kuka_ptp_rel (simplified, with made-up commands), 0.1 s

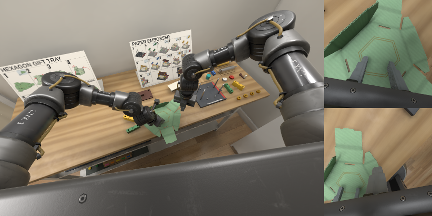R joints 93 20 -124 103 -58 -2 19, 474 -180 73, -4 -1 -100, -47 -88 3, 0. L joints 73 8 -116 101 -37 -40 119, 457 -41 17, 34 -38 -86, -75 -67 0, 44. Torso joints 858. Base. Camera 116 -9 680, 53 -7 -85, -14 -99 0

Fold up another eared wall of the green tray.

R: PTP_REL {A1 -0.67, A2 0.40, A3 -0.45, A4 2.92, A5 0.50, A6 -2.92, A7 -1.51}
L: PTP_REL {A1 -0.01, A2 0.06, A3 -0.01, A4 -0.01, A5 0.08, A6 0.05, A7 -0.08}
L: GRIP(44.3)
